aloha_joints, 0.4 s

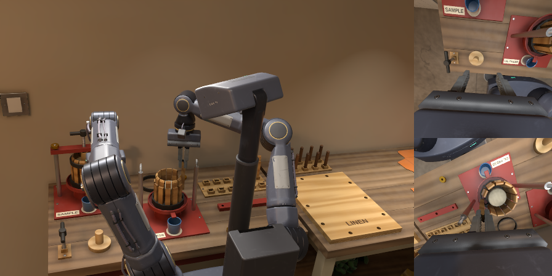R joints -8 45 56 68 -41 103 -104, 439 14 206, -10 2 -99, 29 96 -1, 7. L joints 6 -7 10 101 -19 88 5, 331 285 212, 0 0 -100, -1 -100 0, 62. Torso joints 430. Base. Camera -809 387 988, 83 -30 -46, -31 -95 7
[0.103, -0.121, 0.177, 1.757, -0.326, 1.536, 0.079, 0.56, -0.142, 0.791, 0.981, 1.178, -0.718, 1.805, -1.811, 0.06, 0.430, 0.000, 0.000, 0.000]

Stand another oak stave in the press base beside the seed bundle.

[0.103, -0.121, 0.177, 1.757, -0.326, 1.535, 0.079, 0.56, -0.124, 0.799, 0.985, 1.263, -0.709, 1.738, -1.798, 0.00, 0.430, 0.000, 0.000, 0.000]
